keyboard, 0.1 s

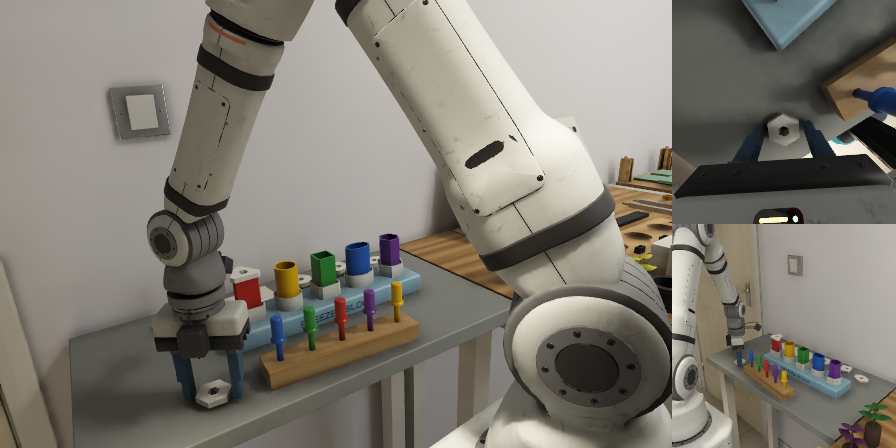R -190 390 516, 0 100 0, 100 0 -5, 57. Base. Camera 409, -2 31 95, 100 6 0

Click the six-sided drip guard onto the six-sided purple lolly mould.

> x24
